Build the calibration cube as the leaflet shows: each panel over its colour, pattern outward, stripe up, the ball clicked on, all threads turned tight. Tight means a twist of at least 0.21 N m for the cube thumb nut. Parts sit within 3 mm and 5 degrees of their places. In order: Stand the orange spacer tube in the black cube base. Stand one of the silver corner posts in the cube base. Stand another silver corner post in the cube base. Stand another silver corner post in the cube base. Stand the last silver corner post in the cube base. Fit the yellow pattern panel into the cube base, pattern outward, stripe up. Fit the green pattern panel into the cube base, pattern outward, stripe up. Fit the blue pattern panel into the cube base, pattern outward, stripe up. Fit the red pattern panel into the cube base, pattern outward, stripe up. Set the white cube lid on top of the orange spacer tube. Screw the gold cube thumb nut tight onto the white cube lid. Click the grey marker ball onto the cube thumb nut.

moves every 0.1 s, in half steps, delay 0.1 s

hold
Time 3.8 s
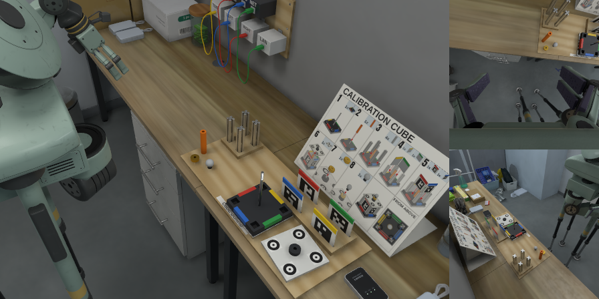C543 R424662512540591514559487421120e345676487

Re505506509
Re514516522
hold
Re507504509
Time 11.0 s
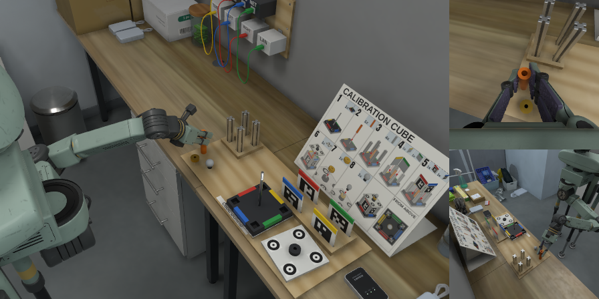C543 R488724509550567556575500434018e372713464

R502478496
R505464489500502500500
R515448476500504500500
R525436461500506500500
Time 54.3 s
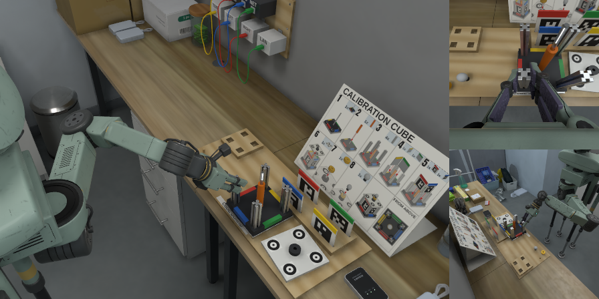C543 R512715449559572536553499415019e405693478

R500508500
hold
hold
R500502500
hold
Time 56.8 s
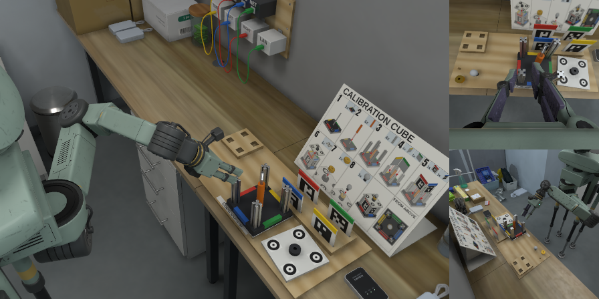C543 R508697444557574535557494418030e408682478

R578476469459456507500e601422480
R589494469457450507500e600428472
R593504467459446509500
R595518467460444511500
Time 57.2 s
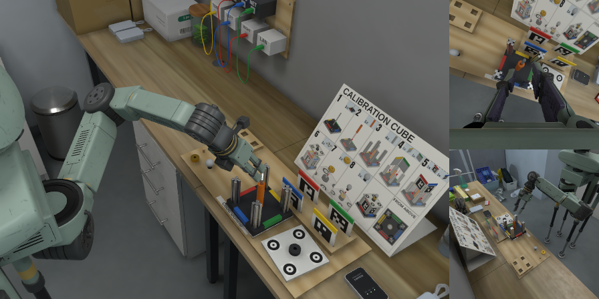C543 R524691438544586527580477444031e430667475

R592526469464444512500
R593528467466440512500
R593534467470440514500
R592544469474440517500
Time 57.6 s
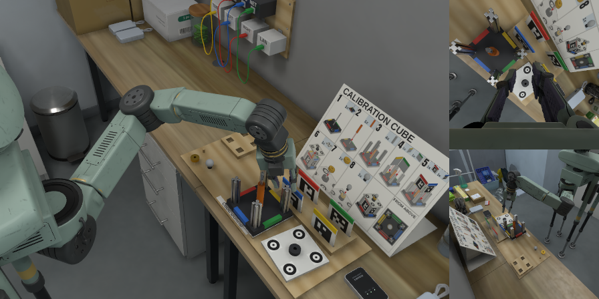C543 R544696431525596516597476491031e455665465

R590554471476440517500
R582560474480446518500
R569558476486454514500
R548544484493468509500
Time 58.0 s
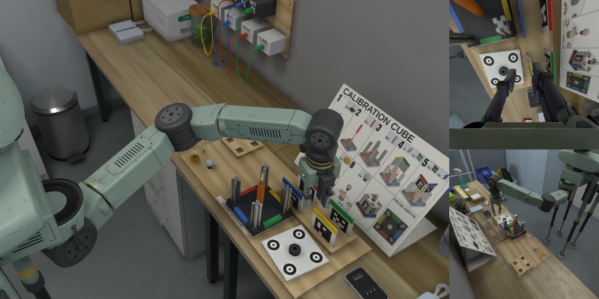C543 R564706424506600504593493537031e477668450

R531532492495480505500
R514516500498490502500
R504506500
hold
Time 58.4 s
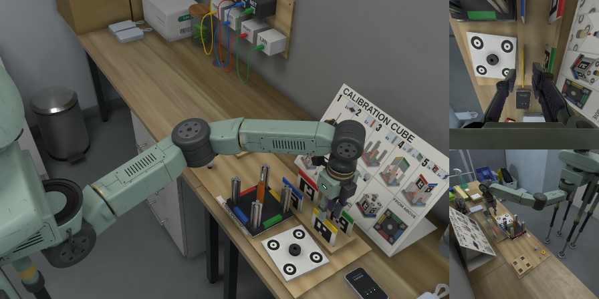C543 R571713422500600499585501553031e486672442

hold
hold
hold
R500508500
R500516500
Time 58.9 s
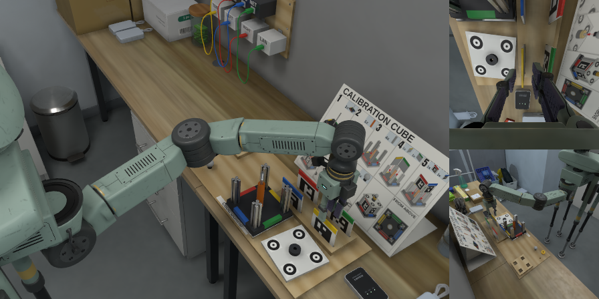C543 R571713422500600500585500553031e486672442

R500526502
R502530502
R502532500500498500500
R500530500500498500469
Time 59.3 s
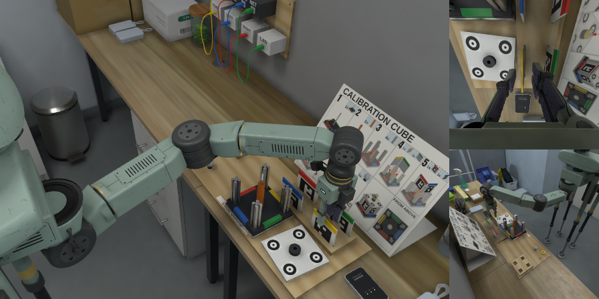C543 R572718422500600500585500553031e485674443

R500520502
R500510500
R500504500
R500502500
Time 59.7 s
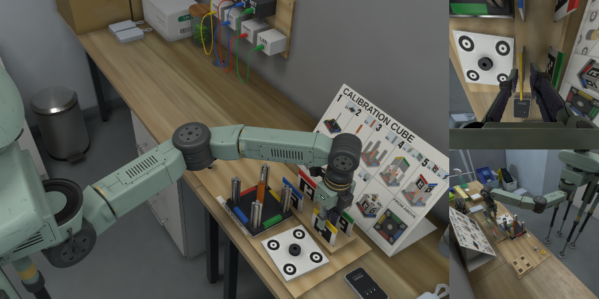C543 R572722422500600500584500554019e485676444

hold
hold
hold
R500494500
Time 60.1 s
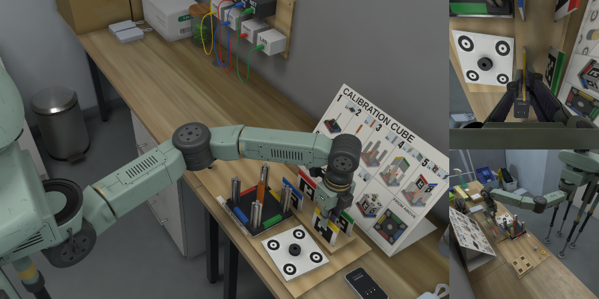C543 R572723422500600500584500554003e485677444

R500488500
R500476500
R500464500500502500500e503488492
R496448503500512500500e501482494
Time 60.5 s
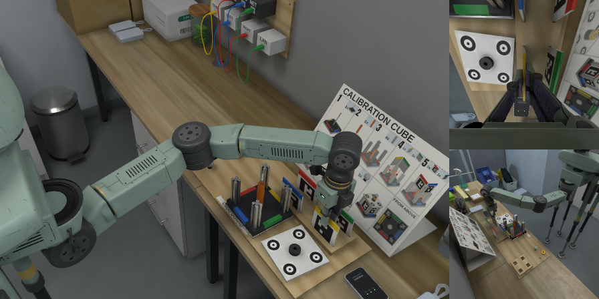C543 R572720422500600500584500553003e485675444

R491440509500524500500
R486432514500538500500
R484430516500552500500e488456499
R479432520502560500500e484450500
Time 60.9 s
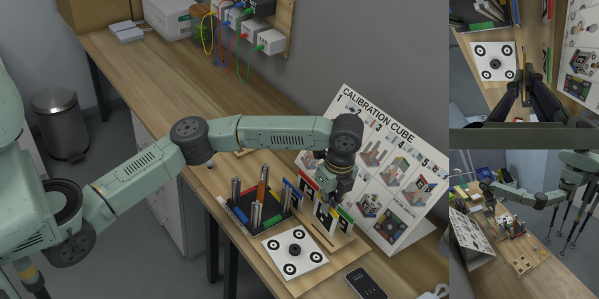C543 R570707424500600500593500538003e484670443

R477434521502564500500e482458502
R477442521500566500500
R477450523500568502500
R477460523500570502500
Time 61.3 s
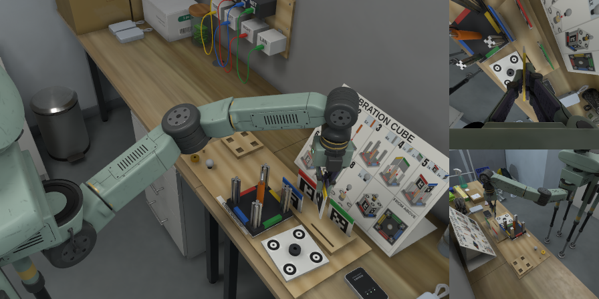C543 R565693428501600500600499491003e481661444

R479470522500568500500
R477480523500566500500
R477484523500568500500
R477484521500568500500
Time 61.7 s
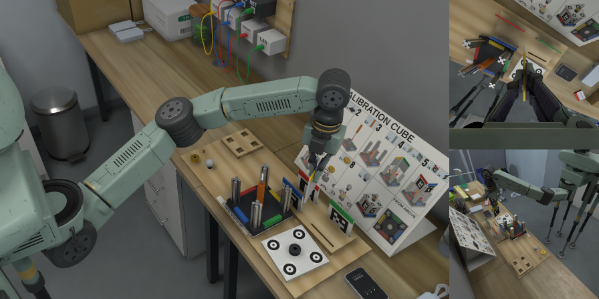C543 R560686433500600500582500443003e477658446

R477484521500568502500
R477484523500568502500
R477486523500568500500e476484515
R477486523500568500500e474482515
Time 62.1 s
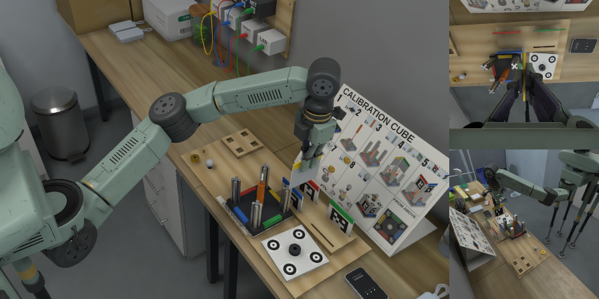C543 R555683438500600500543500410003e473658450

R477484521500568500500
R477490521500568500500
R477500521500568500500
R477512523500566502500e475504521
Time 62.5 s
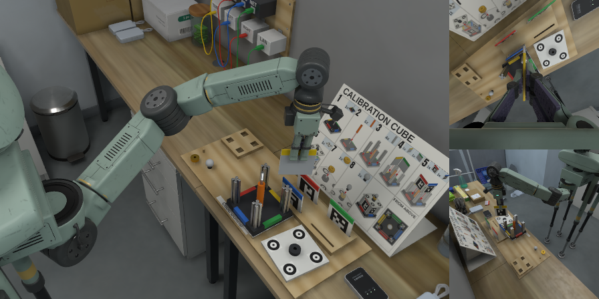C543 R550680443500600500492500400003e468655453

R477520523500568502500e471500521
R477528523500568500500e473508525
R479534522500566500500e473518527
R479532520498560500500e471506523
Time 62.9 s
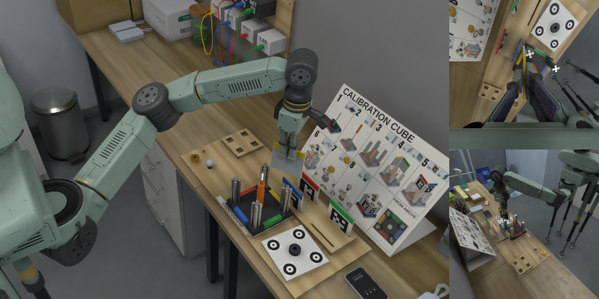C543 R545684448500600500445500417003e462657458

R482528518498552502500e472502517
R486518512500536500500
R495512505500522500500
R498504504
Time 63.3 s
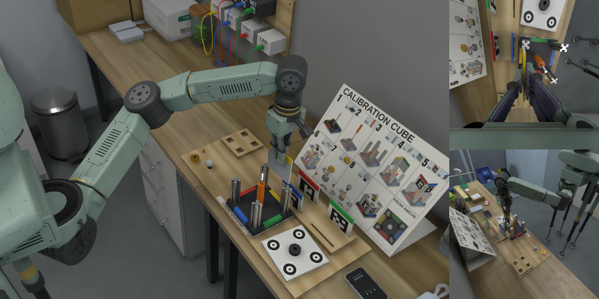C543 R541690451500600500418500443003e456658462

R498500502500504500500
hold
hold
hold
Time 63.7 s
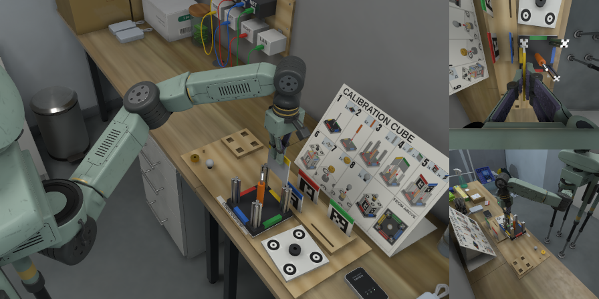C543 R540691452500600500415500448003e456659463

R500502500
hold
R500504500
R500506502
R498510502
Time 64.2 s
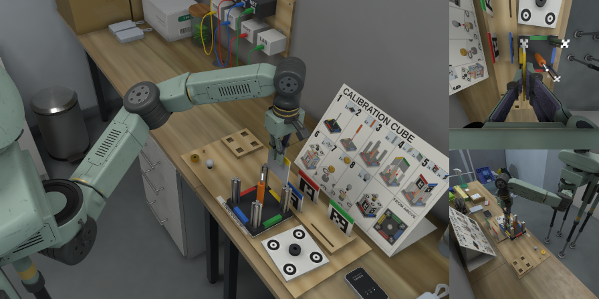C543 R540691452500600500415500448003e456659463

R498512500
R500510500
R502508500
R500506500
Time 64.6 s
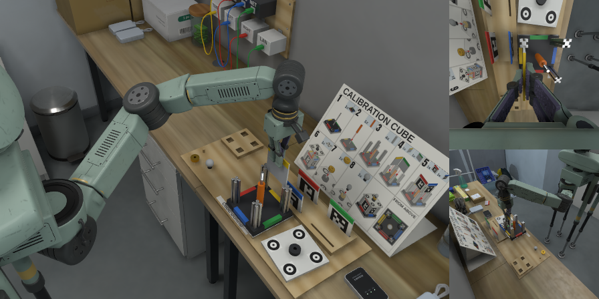C543 R540693452500600500415500448003e455660464

hold
hold
hold
R500506500
R500516500
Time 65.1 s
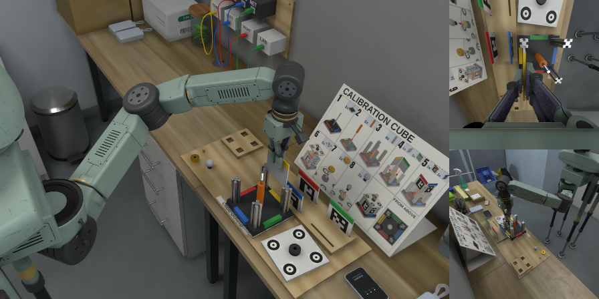C543 R540694452500600500415500448003e455661464

R500528500
R500538500
R500550500
R500556500
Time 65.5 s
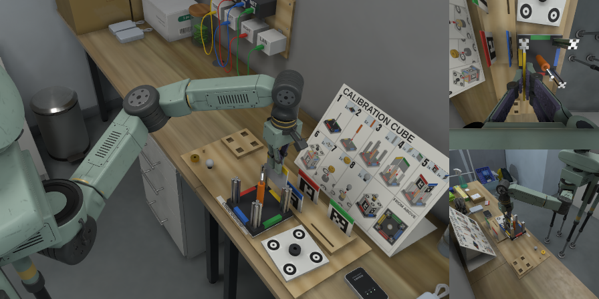C543 R540701452500600500415500448003e454663465

R500554500
R500548500
R500536500
R500524500
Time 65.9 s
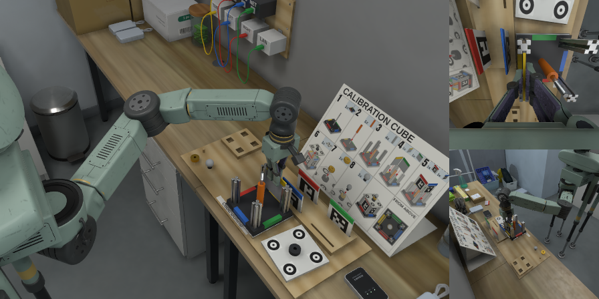C543 R540713452500600500415500448003e453669467

R500516500
R500508500
R500502500
R500502500
hold
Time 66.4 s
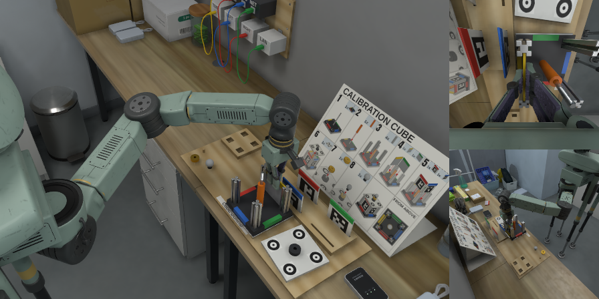C543 R540715452500600500415500448003e453671468

hold
R500502500500500500510
R500502500500500500508
hold
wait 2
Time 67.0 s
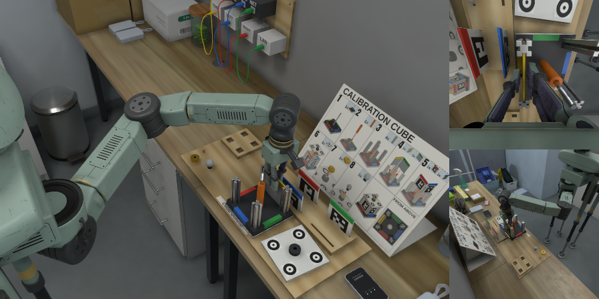C543 R540716452500600500415500448014e453671468

hold
hold
hold
R500492500
R500482500
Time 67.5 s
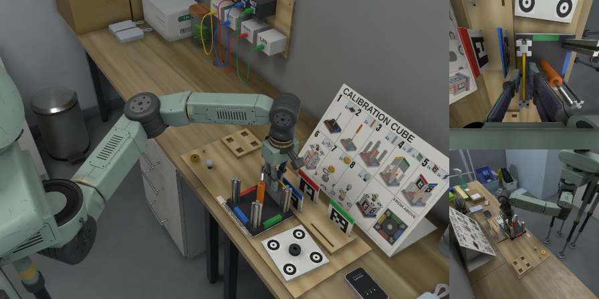C543 R540715452500600500415500448014e453671468

R500466500
R502452498500500500516
R513446494
R526450487
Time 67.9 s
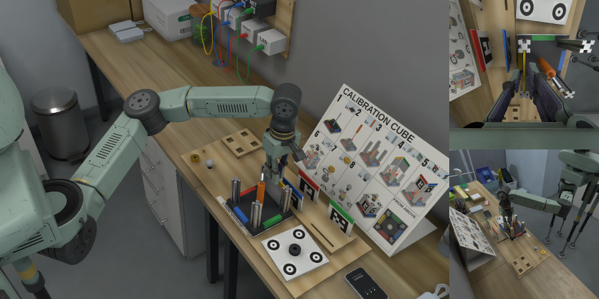C543 R541707452500600500415500448017e454668467

R547468476
R567492464
R586514456
R597530451
